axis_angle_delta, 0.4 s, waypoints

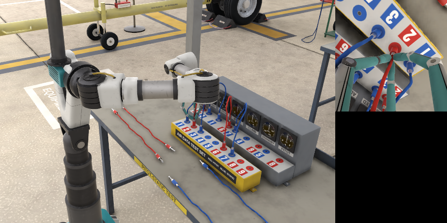R 560 -118 128, 17 -4 -98, -24 97 -8, 3, tips 0 -6 201, 9 6 200, -6 3 200. Base. Camera -408 -1311 1020, 49 72 -49, 83 -56 1

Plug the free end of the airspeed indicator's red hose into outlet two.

position: -0.2 0.1 -1.6; rotation: -0.42 0.86 0.29 0.1; gripper: 0.0; thumb: 0.0 1.0 -0.3; index: -0.9 -0.7 -0.3; middle: 1.1 -0.6 -0.3
base: 0.0 0.0 0.0
